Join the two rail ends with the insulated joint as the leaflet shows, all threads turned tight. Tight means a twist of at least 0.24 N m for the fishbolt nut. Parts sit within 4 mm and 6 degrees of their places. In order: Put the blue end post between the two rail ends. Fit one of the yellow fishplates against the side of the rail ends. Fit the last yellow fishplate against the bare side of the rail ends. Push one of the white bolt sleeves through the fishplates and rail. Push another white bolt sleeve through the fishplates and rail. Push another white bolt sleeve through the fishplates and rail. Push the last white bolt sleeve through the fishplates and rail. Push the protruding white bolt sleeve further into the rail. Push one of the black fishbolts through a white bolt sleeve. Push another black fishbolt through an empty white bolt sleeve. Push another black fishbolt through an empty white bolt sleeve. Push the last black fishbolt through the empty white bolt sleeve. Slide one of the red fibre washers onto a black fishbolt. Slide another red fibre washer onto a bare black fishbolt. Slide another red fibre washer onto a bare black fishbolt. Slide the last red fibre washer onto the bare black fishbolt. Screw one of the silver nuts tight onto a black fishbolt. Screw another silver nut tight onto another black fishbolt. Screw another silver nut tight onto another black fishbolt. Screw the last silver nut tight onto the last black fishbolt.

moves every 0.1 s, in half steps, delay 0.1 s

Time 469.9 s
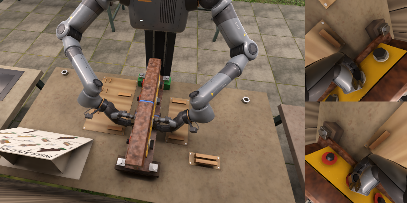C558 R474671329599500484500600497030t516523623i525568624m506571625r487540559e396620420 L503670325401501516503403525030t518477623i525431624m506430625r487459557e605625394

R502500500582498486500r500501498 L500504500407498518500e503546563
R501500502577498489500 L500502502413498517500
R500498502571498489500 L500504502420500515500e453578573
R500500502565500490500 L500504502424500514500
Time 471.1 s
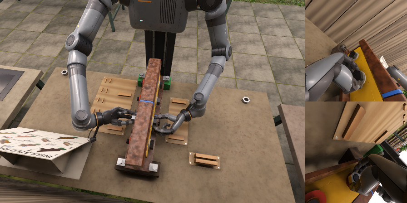C558 R474671329599501484513554583030t516523623i525568624m506571625r487542556e415619398 L503669324401501515514483598030t518477623i525431624m506429625r486457556e593647419

R498500500494500500500t500499500i500501500m500501500r500499500 L500506500506500500500t500501500i500499500m500499500
R498500500494500500500t500499500i500502500m500502500r500499500 L500506500508500500500t500501500i500499500m500498500
R498500501487500503500t500499500i500502500m500502500 L500506500515500498500t500501500i500498500m500497500
R496500501466500506500t500498500i500502500m500502500 L502504499539502493500t500502500i500498500m500496500
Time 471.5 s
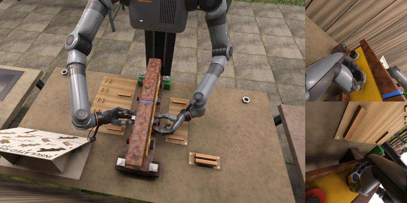C558 R474671329599500485513557581034t516521624i526570624m506572625r487542556e414619399 L503669324401500515514481597034t518479624i526429625m506429625r486457557e594647419

R494498500444500510500t500493500i501506500m500506500r500500503 L504502499562502491500t500506500i501494500m500494500r500501502e569430439
R492498500429502511500i501507500m500505500r500499505 L507500498577500489500t499507500i501492500r500501505
R492498500420502513500t500496500i500505500r500498506 L509500498583498488500t499505500i500495500m500497499r500501505
R496498501416500514500r500499506e448500567 L504500499588498485500t499501500r500501505e520438437
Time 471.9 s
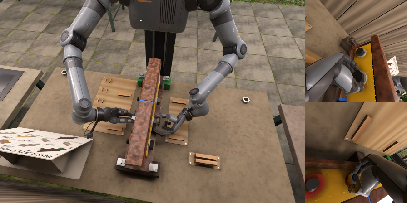C558 R473671329599500484508583555045t516516624i526576624m506577625r487541559e404619408 L503670324401500516513444581045t518484624i526424625m506423625r487458558e605635408

R500498502412500515500t500501500r500500505 L502500500595500485500r500501505
R500500500410500514500 L502504500597500483500r500501504
R500500498410500514500r500500502 L500506502599500486500t500499500m500496501r500501503
R500498498410502512500 L495504503599500486500m500495501
